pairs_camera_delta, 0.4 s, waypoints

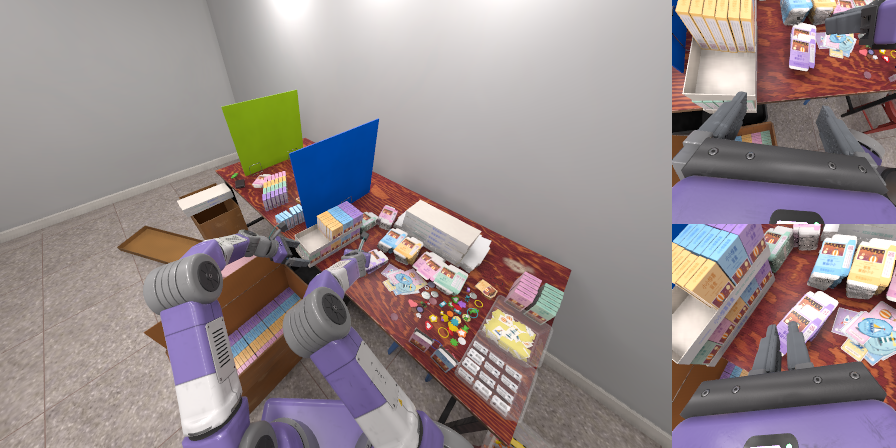R 93 120 910, 17 -4 98, 97 16 -17, 14. L -138 114 871, 66 24 71, 46 62 -63, 94. Camera 894, 0 -72 -70

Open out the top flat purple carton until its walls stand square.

R: position x=+1 y=-9 z=-35 rotation rx=+7.3 ry=-17.3 rz=-16.9 | L: position x=+98 y=-6 z=+27 rotation rx=-0.5 ry=-0.9 rz=+0.2
